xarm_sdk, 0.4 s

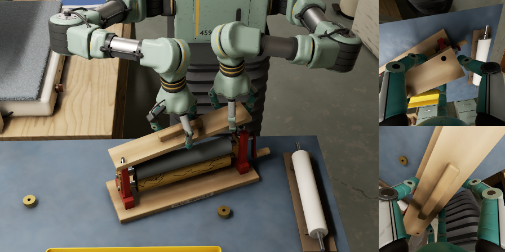R 478 -130 191, -3 8 -100, -93 -38 0, 89, tips 0 -57 147, 44 26 146, -43 25 146. L 438 10 203, -3 8 -100, -37 92 9, 71, tips 0 42 146, 39 -20 146, -40 -20 146. Base. Camera 1487 -144 1148, -73 3 -68, 3 100 1
right.set_servo_cartesian([477.7, -130.2, 190.8, -179.9, 5.0, -67.7])
right.set_gripper_position(535)
right.move_thumb(0.0, -57.4, 146.6)
right.move_index(44.3, 25.7, 146.4)
right.move_middle(-42.7, 24.8, 146.3)
left.set_servo_cartesian([437.8, 9.9, 203.4, 175.0, 0.0, -158.0])
left.set_gripper_position(425)
left.move_thumb(0.0, 42.4, 146.0)
left.move_index(38.5, -19.9, 146.2)
left.move_middle(-39.8, -20.4, 146.3)
base.move(0.0, 0.0, 0.0)

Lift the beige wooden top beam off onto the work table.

right.set_servo_cartesian([477.7, -130.5, 190.6, -180.0, 5.1, -67.7])
right.set_gripper_position(494)
right.move_thumb(0.0, -58.7, 146.6)
right.move_index(34.9, 20.5, 146.7)
right.move_middle(-42.3, 24.4, 146.4)
left.set_servo_cartesian([438.2, 9.0, 203.9, 175.1, 0.0, -158.0])
left.set_gripper_position(336)
left.move_thumb(0.0, 28.8, 142.8)
left.move_index(17.5, -14.0, 141.2)
left.move_middle(-17.9, -13.5, 141.3)
base.move(0.1, -0.2, 0.0)
